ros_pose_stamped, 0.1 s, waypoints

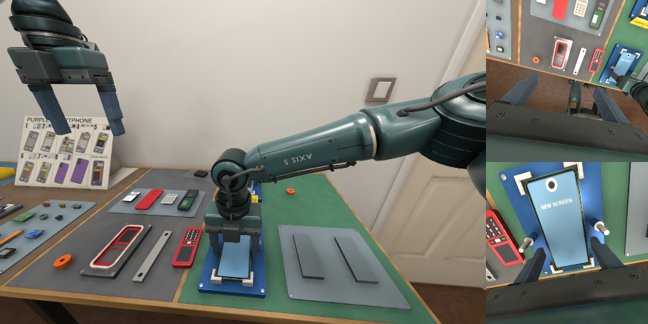R 371 45 867, 0 0 -100, 0 -100 0, 78. L 395 314 1137, 0 0 -100, 3 -100 0, 97. Base. Camera 121 7 1208, 90 7 -43, 8 -100 0
right_pose: {position: {x: 0.3713, y: 0.0453, z: 0.8675}, orientation: {x: 1.000, y: 0.002, z: 0.002, w: 0.001}}
right_gripper: {position: 0.0783}
left_pose: {position: {x: 0.3950, y: 0.3135, z: 1.1373}, orientation: {x: -1.000, y: -0.017, z: 0.001, w: 0.002}}
left_gripper: {position: 0.0968}
base: {forward: 0.0000, left: 0.0000, turn_left: 0.000}

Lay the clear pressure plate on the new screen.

right_pose: {position: {x: 0.3770, y: 0.0358, z: 0.9045}, orientation: {x: 1.000, y: 0.000, z: 0.000, w: 0.000}}
right_gripper: {position: 0.0793}
left_pose: {position: {x: 0.4189, y: 0.3024, z: 1.1153}, orientation: {x: -0.997, y: -0.078, z: 0.001, w: 0.002}}
left_gripper: {position: 0.0568}
base: {forward: -0.0006, left: 0.0000, turn_left: 0.000}
